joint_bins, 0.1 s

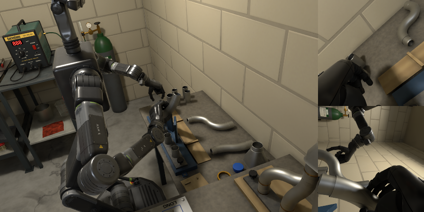R joints -19 67 -22 128 3 24 -10, 316 -144 235, 80 49 -36, -25 80 54, 32, tips 17 23 124, 22 69 126, 5 70 125, -12 71 122, -27 66 109. L joints 26 52 -56 131 17 -78 62, 360 183 126, 1 1 -100, -100 7 0, 26, tips 15 -18 124, 15 -75 125, 6 -43 75, -10 -40 66, -21 -39 60. Torso joints 368. Base. Camera 69 -1062 876, 19 82 -53, 94 -31 -13

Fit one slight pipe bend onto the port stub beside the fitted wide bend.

133 112 118 123 116 129 117 44 128 128 128 128 128 128 128 128 128 128 127 128 128 128 128 128 128 128 128 128 128 128 69 128 128 128 128 128 128 128 128 128 128 128 128 128 128 128 128 128 128 128
